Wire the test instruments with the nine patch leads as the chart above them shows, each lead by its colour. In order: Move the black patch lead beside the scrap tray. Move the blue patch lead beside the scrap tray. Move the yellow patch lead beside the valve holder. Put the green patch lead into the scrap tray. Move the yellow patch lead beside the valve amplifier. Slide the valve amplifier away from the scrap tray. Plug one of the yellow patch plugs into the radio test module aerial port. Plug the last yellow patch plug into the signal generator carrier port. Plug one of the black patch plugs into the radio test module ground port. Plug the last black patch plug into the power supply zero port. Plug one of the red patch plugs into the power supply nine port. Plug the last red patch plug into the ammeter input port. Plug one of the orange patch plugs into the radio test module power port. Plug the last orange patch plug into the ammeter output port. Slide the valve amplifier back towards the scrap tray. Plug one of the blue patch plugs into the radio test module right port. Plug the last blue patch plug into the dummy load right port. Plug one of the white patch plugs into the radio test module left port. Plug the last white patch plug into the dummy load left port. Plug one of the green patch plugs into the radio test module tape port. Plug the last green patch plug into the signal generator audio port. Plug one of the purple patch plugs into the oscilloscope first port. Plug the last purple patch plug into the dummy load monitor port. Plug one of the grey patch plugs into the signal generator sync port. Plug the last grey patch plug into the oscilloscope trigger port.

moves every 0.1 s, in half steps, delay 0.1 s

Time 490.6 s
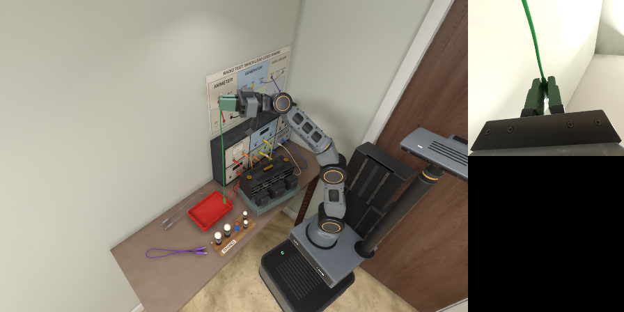C543 R490595415401493486514495401010e598658405

hold
hold
hold
hold
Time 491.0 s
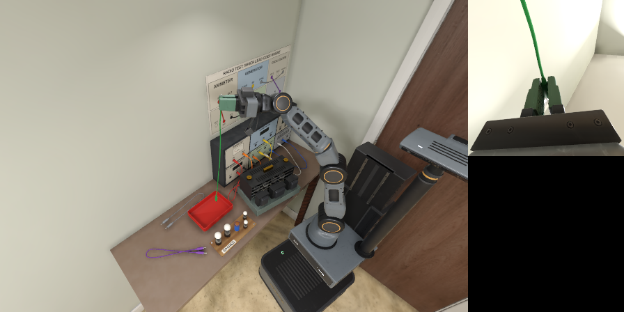C543 R490595415401493486514495401010e598658405

hold
hold
hold
hold
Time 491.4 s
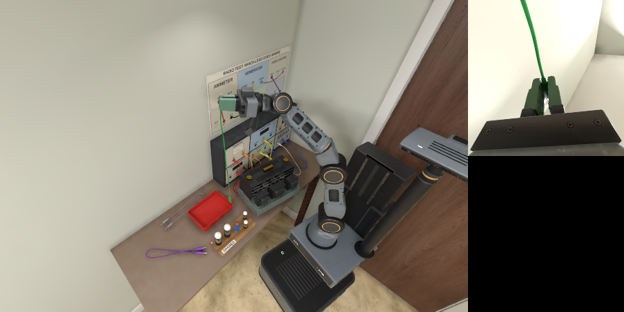C543 R490595415401493486514495401010e598658405

hold
hold
hold
hold
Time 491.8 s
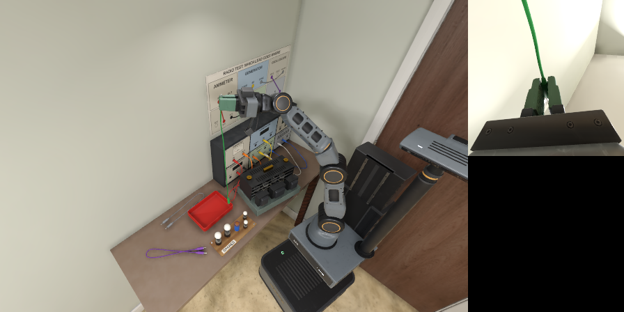C543 R490595415401493486514495401010e598658405

hold
hold
hold
hold
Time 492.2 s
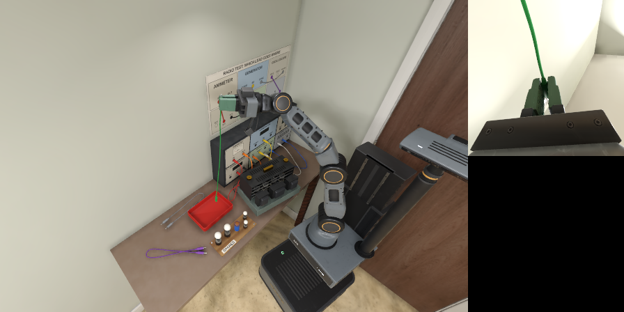C543 R490595415401493486514495401010e598658405

hold
hold
hold
hold
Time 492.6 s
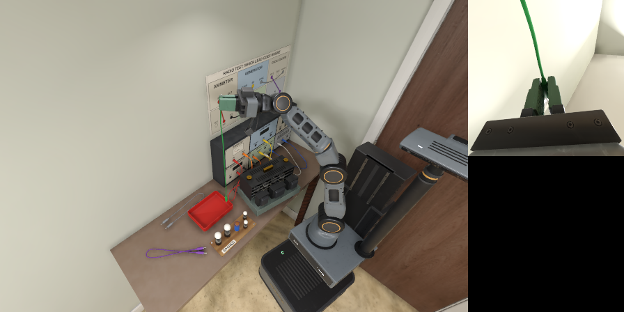C543 R490595415401493486514495401010e598658405

hold
hold
hold
hold
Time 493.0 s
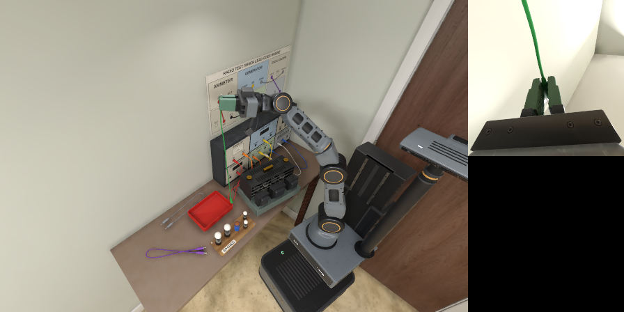C543 R490595415401493486514495401010e598658405

hold
hold
hold
hold
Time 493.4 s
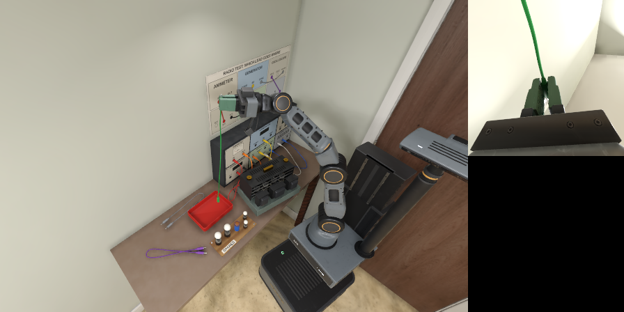C543 R490595415401493486514495401010e598658405

hold
hold
hold
hold
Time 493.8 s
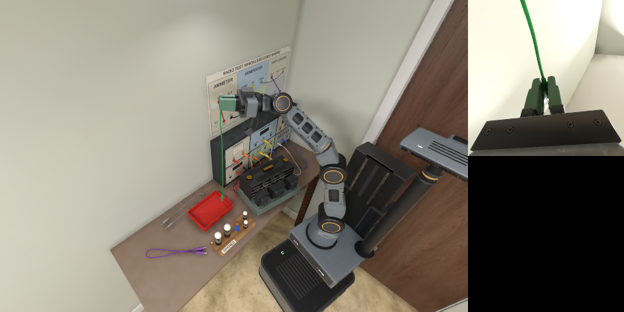C543 R490595415401493486514495401010e598658405

hold
hold
hold
hold
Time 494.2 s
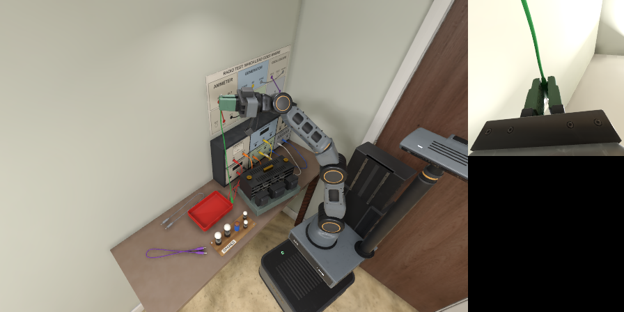C543 R490595415401493486514495401010e598658405

hold
R515478505502506503500
R531456511503512508500
R547442517502518511500
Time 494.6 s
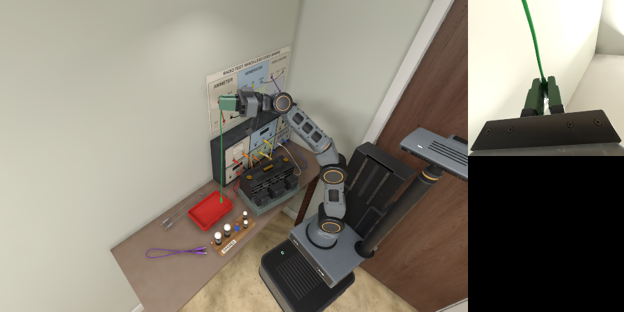C543 R491594416401492487513496401010e598658405

R550442525502522511500
R554450534504524507500
R557462546507528503500
R568466560507534500500
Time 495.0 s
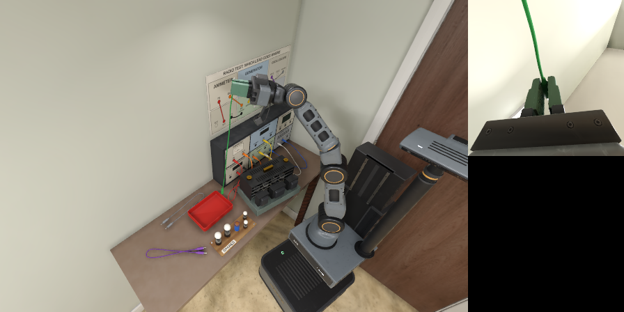C543 R501582420401486502499499400010e598657405

R587464570506540501500
R611456580503548508500
R632448588502556511500
R649454596502564511500
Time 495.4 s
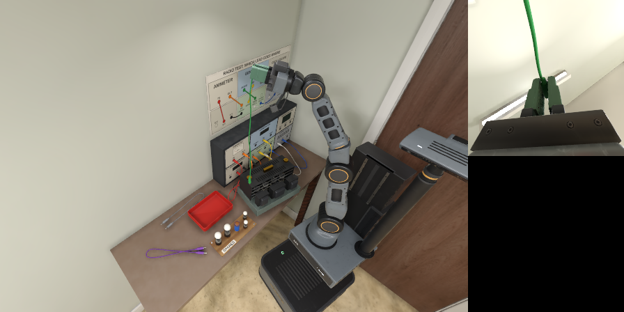C543 R522573437407482533466502406010e607656404

R651468602501568509500
R648482604500572507500
R640494607499576506500
R628510610501578504500
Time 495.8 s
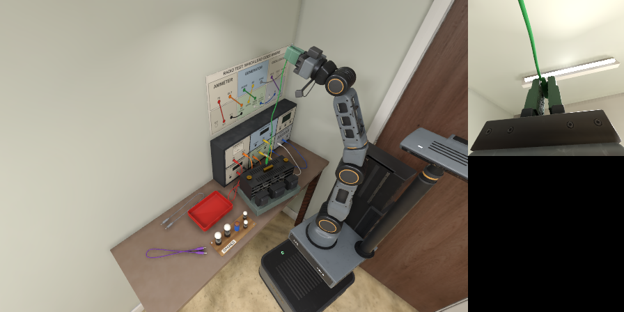C543 R553566458434477572426500433010e615655401

R619520608501578502500
R617530605503576501500
R619538604504574499500
R626542597509570496500
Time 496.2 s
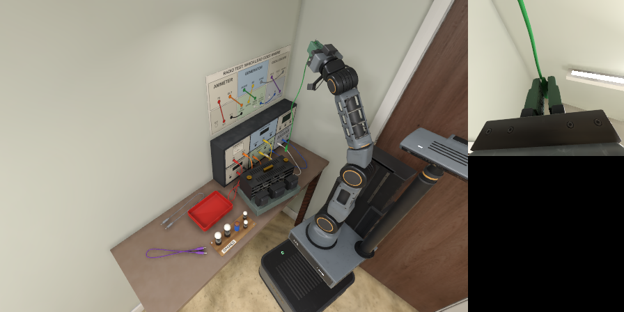C543 R579571480481474595402500480010e619655397

R632544591513566491500
R635546581514560486500
R631550572512550482500
R617556562507540478500
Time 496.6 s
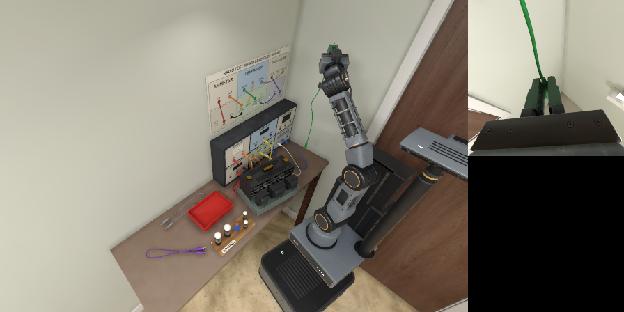C543 R607580497521465591403507525010e619655393

R602564557503532476500
R577570552497522478500
R559574545493514483500
R541566537493508486500
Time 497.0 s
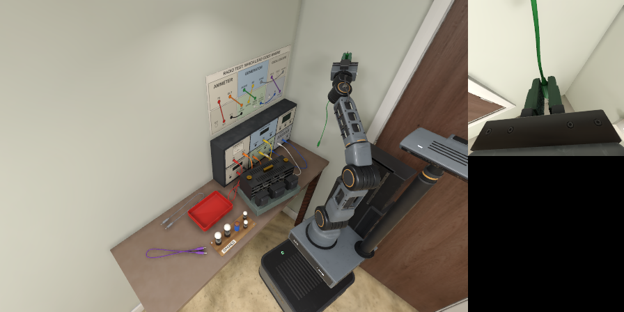C543 R627592508532459585413521544010e617655392

R532558534491506487500
R526550533491504487500
R527542530492504488500
R523530523493504490500
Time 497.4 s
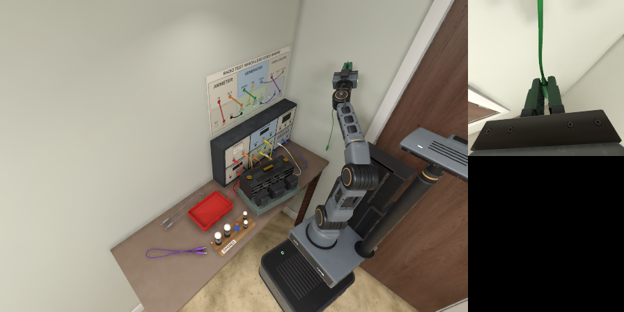C543 R633604515532460586417532546010e617655393

R517520515496504493500
R509508506499502496500
hold
hold
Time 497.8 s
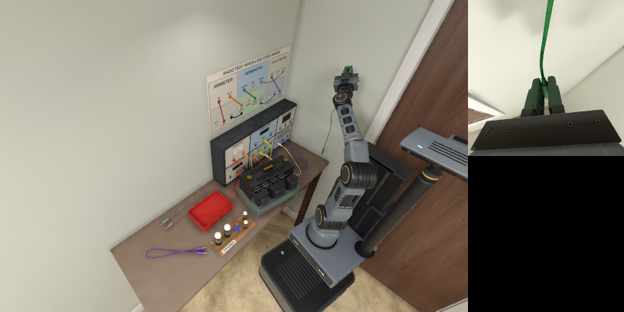C543 R637607518532460586419537546010e616655394

hold
hold
hold
R500500500
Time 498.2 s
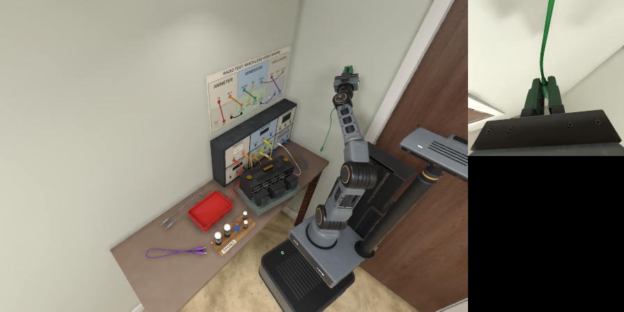C543 R637607518532460586419537546010e616655394

hold
hold
hold
hold
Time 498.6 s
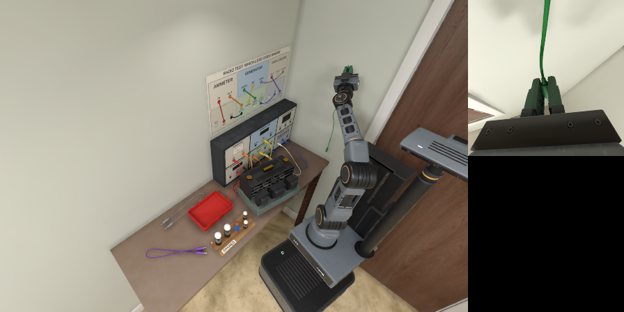C543 R637607518532460586419537546010e616655394

hold
hold
hold
hold
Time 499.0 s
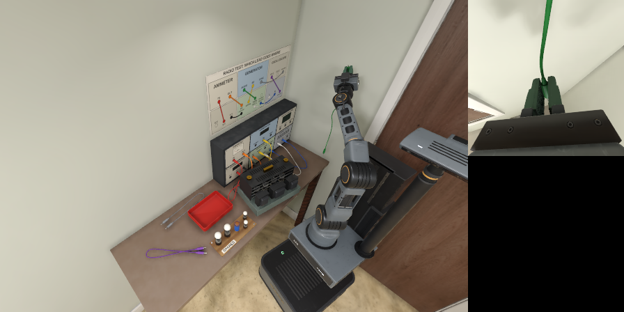C543 R637607518532460586419537546010e616655394

hold
hold
hold
hold
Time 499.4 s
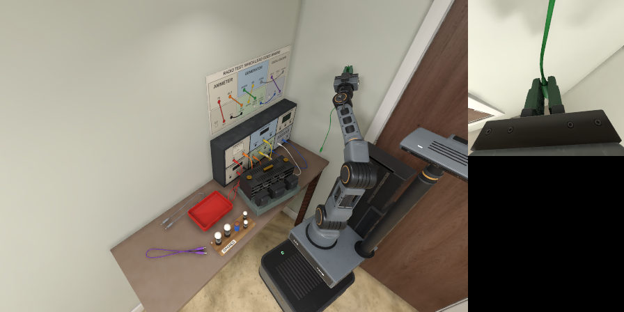C543 R637607518532460586419537546010e616655394

hold
hold
hold
hold
